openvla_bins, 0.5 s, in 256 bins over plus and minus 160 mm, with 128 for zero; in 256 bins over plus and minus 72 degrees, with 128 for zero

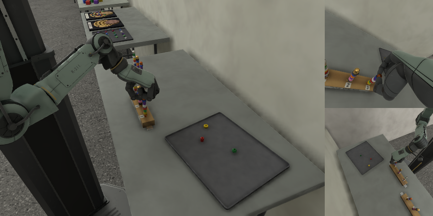R -68 -29 843, 4 79 61, 100 -3 -3, 1, tips 21 40 128, 26 68 130, 8 53 83, -13 48 73. Base. Camera 594, -3 -79 -61

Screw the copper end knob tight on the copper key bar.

126 128 127 129 170 160 0 128 129 128 128 128 128 128 128 125 128 130 124 128 128 128
